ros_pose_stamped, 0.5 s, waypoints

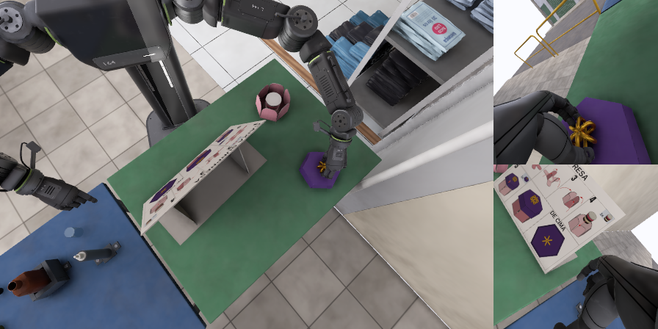R 475 -217 963, 0 0 -100, 64 77 0, 45, tips 13 0 101, 13 79 102, 5 37 62, -8 34 56, -18 33 50. L 555 526 849, 0 -1 -100, -95 30 0, 37, tips 13 -13 104, 20 -64 105, 6 -63 105, -8 -34 49, -18 -33 45. Base. Camera 706 186 1652, -27 10 -96, 26 96 2
right_pose: {position: {x: 0.4755, y: -0.2166, z: 0.9627}, orientation: {x: -0.340, y: -0.940, z: 0.001, w: 0.001}}
right_gripper: {position: 0.0449}
right_thumb: {thumb_x: 0.0130, thumb_y: 0.0003, thumb_z: 0.1010}
right_index: {index_x: 0.0129, index_y: 0.0788, index_z: 0.1017}
right_middle: {middle_x: 0.0050, middle_y: 0.0367, middle_z: 0.0620}
right_ring: {ring_x: -0.0080, ring_y: 0.0336, ring_z: 0.0559}
right_little: {little_x: -0.0179, little_y: 0.0331, little_z: 0.0502}
left_pose: {position: {x: 0.5548, y: 0.5256, z: 0.8487}, orientation: {x: 0.591, y: -0.807, z: 0.002, w: 0.002}}
left_gripper: {position: 0.0374}
left_thumb: {thumb_x: 0.0131, thumb_y: -0.0131, thumb_z: 0.1044}
left_index: {index_x: 0.0197, index_y: -0.0635, index_z: 0.1052}
left_middle: {middle_x: 0.0055, middle_y: -0.0627, middle_z: 0.1053}
left_ring: {ring_x: -0.0079, ring_y: -0.0337, ring_z: 0.0495}
left_little: {little_x: -0.0176, little_y: -0.0328, little_z: 0.0449}
base: {forward: 0.0000, left: 0.0000, turn_left: 0.000}

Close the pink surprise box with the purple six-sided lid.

right_pose: {position: {x: 0.4754, y: -0.2167, z: 0.9628}, orientation: {x: -0.340, y: -0.940, z: 0.000, w: 0.000}}
right_gripper: {position: 0.0454}
right_thumb: {thumb_x: 0.0130, thumb_y: 0.0002, thumb_z: 0.1010}
right_middle: {middle_x: 0.0050, middle_y: 0.0367, middle_z: 0.0621}
right_ring: {ring_x: -0.0080, ring_y: 0.0336, ring_z: 0.0560}
right_little: {little_x: -0.0178, little_y: 0.0331, little_z: 0.0502}
left_pose: {position: {x: 0.5428, y: 0.5213, z: 0.9292}, orientation: {x: 0.568, y: -0.823, z: 0.001, w: 0.002}}
left_gripper: {position: 0.0226}
left_thumb: {thumb_x: 0.0138, thumb_y: -0.0257, thumb_z: 0.1023}
left_index: {index_x: 0.0190, index_y: -0.0570, index_z: 0.1041}
left_middle: {middle_x: 0.0055, middle_y: -0.0563, middle_z: 0.1039}
left_ring: {ring_x: -0.0079, ring_y: -0.0347, ring_z: 0.0475}
left_little: {little_x: -0.0176, little_y: -0.0338, little_z: 0.0439}
